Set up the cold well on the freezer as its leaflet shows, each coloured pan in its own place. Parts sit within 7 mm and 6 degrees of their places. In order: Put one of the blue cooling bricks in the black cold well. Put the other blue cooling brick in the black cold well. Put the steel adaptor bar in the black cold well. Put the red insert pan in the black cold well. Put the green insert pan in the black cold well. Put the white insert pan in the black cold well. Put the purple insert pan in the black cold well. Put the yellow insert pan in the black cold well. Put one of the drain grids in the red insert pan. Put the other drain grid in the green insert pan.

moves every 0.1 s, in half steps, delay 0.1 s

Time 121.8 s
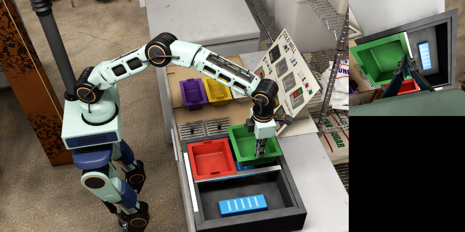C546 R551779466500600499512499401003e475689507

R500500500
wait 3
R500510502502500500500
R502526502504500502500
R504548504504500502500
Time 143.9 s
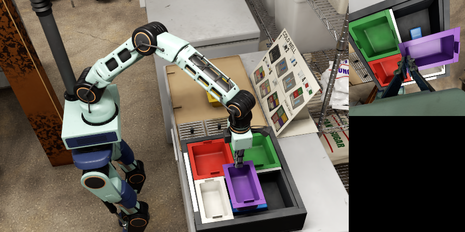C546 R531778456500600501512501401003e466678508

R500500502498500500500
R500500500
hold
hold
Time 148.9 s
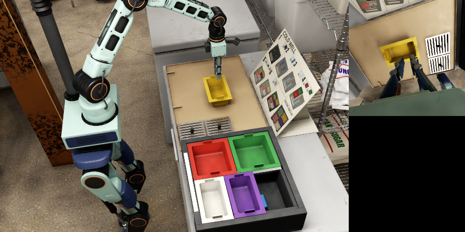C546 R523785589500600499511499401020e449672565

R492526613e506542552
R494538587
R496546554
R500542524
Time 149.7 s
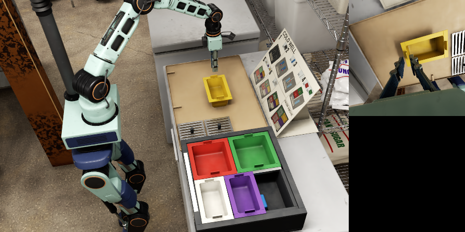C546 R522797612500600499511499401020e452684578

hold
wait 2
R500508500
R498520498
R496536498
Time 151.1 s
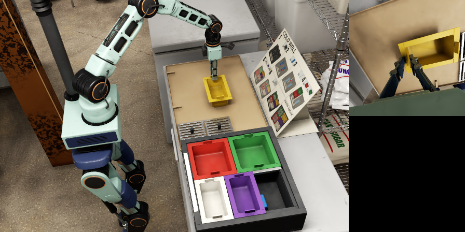C546 R521809612500600500512500401020e455690580

hold
hold
hold
hold
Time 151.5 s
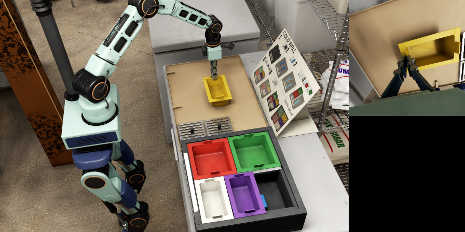C546 R521809612500600500512500401003e455690580

R500498500
R500488500
R500474500
R500448498
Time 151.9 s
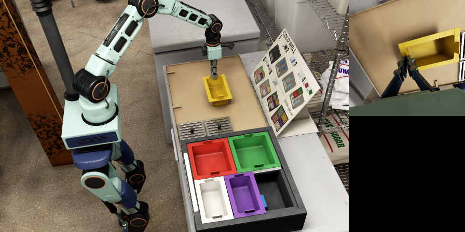C546 R521808612500600500512500401003e455689580

R500424498
R500402498
R501388492
R506394471
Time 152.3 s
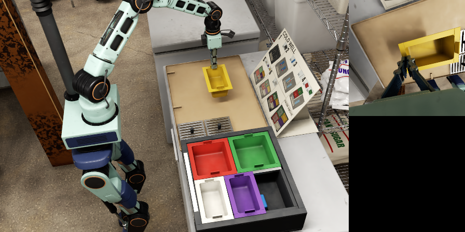C546 R521790612500600500512500401003e451682576

R512408449e482462467
R520436418
R526460396
R528482386
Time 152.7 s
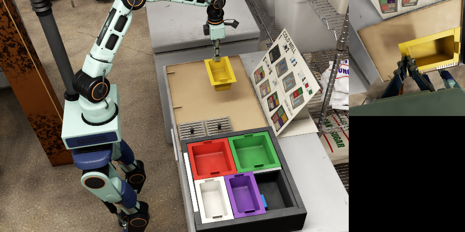C546 R524773598500600501512501401003e447673569

R529494382
R527500382
R529500384
R529500382
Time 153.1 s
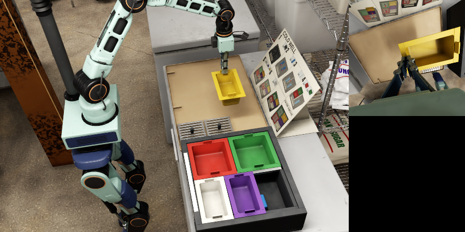C546 R531771573500600501512501401003e450669558

R529500382
R528498384e522504466
R529498380
R529500382
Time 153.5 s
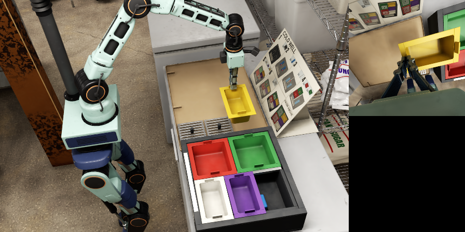C546 R537771547499600501512501401003e455669549

R529500380
R527498382
R528498384
R529500382
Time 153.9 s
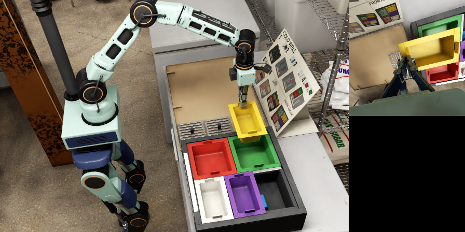C546 R544771521499600501512501401003e461672539

R529500382
R529500380
R529498382
R529500382
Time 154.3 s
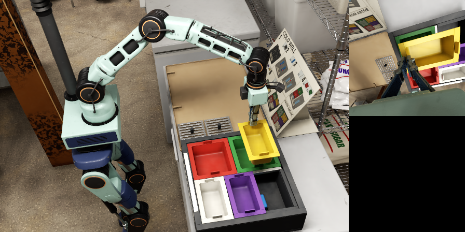C546 R549771498499600501512501401003e469679526

R528500384
R528506386496500498500
R526514396
R520526422
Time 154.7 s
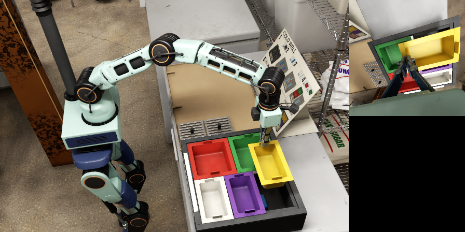C546 R556772470499600501512501401003e477692510

R512532449
R506524475
R504514494
R502506500
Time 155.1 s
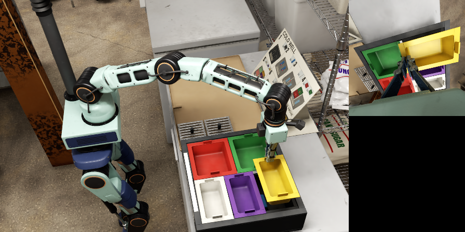C546 R559778460500600500512500401003e481703501

hold
R500500500
hold
R500500500
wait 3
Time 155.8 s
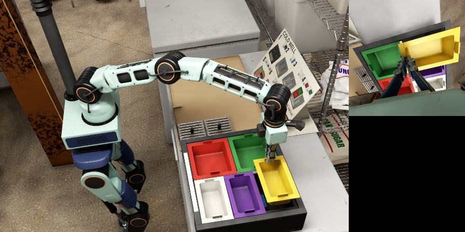C546 R559779460500600500512500401003e481704501

R500510500
R502526502
R506548504
R506560504
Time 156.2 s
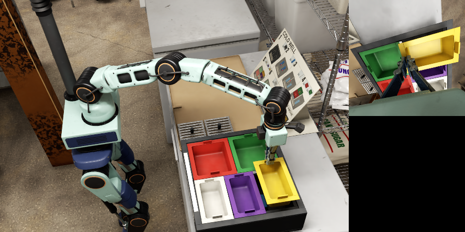C546 R559783461500600500512500401003e481704501

R504558502
R502546500500502498500e509514507
R500530500
R500518500
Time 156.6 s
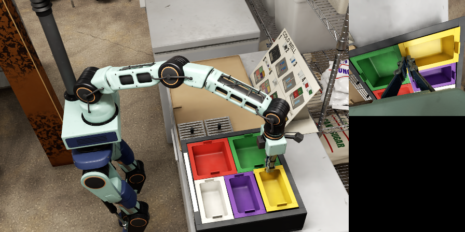C546 R560795461500600501511500401003e483709501

R500508500
hold
R500500500
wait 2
R500500500500500500510
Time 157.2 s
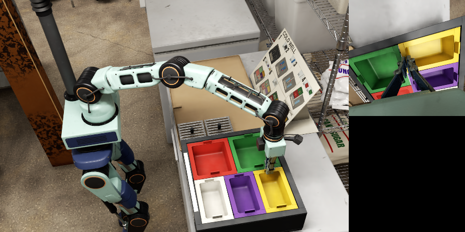C546 R560797461500600500511500401003e483709502

R500500500500500500509
hold
hold
R500496500
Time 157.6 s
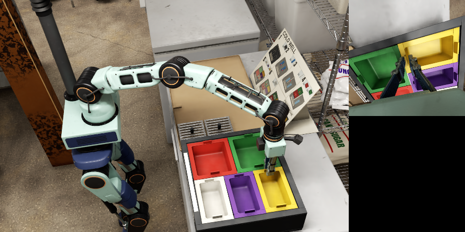C546 R560796461500600500511500401015e483710502

R500486500
R498466500
R496448502
R487450513
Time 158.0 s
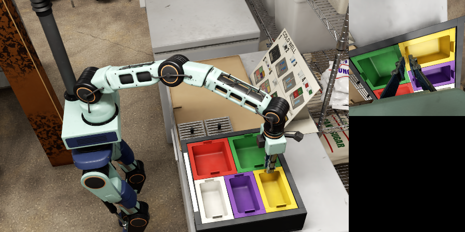C546 R560793461500600500511500401015e483708502

R476466528
R460484549500500500521
R441494569
R428498582
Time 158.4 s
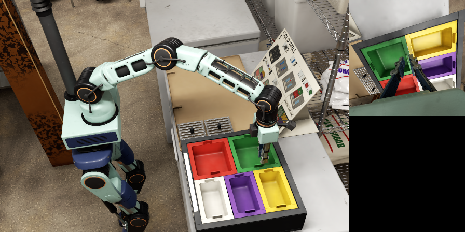C546 R555785467501600500511500401017e479695508

R422500588
R420500590
R420500590e444438556
R420500590e444446552
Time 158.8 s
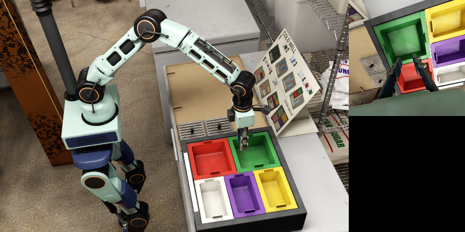C546 R536785488502600500511499401036e466676522

R421502592e441450546
R420502590
R422502590502500504500
R421500592
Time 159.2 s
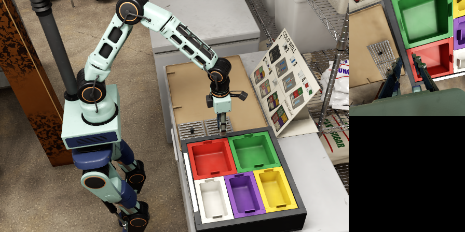C546 R519785507501600499511499401036e453664532

R421500592
R422508588
R426522586
R435540577
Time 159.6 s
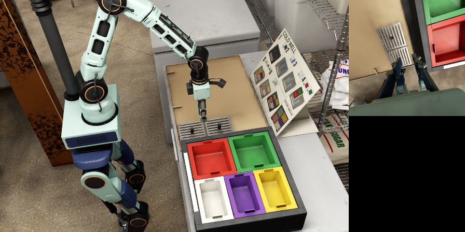C546 R501786527501600500511500401036e438657537

R450560560
R467570539
R485564517
R496544504
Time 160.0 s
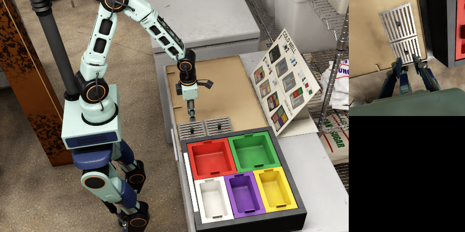C546 R492799538500600499511499401036e438657542

R498526502
R500512500
R500504500
hold
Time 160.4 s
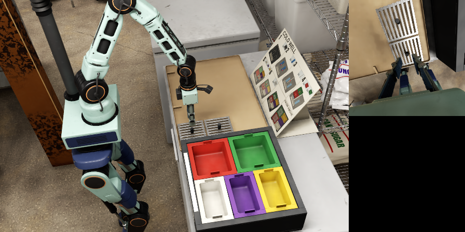C546 R491804538500600500511500401036e443660543

R500500500
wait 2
R500510500
R500524498
R498544498
